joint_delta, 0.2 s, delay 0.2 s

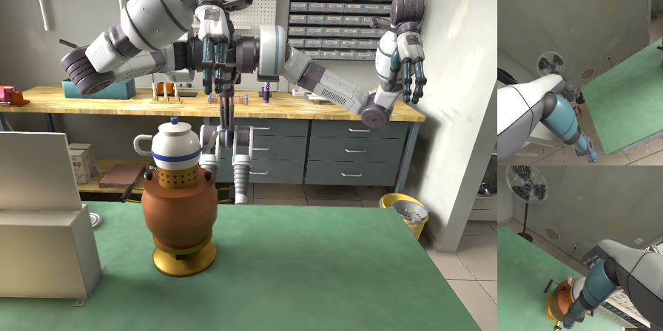R joints 110 24 -56 107 58 -113 66, 685 15 1313, 0 -1 -100, 100 0 0, 119, tips 21 -14 152, 30 130 154, 6 130 155. L joints 45 61 29 119 70 -114 14, 510 555 1255, 0 -1 -100, -100 0 0, 119, tips 21 14 152, 30 -130 154, 6 -130 154. Torso joints 485. Base. Camera 1518 77 1482, -90 2 -43, 1 100 2

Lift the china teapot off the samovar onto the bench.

R501497500501500499503500t500500500m500500500 L497500504499500498496500 B501499499
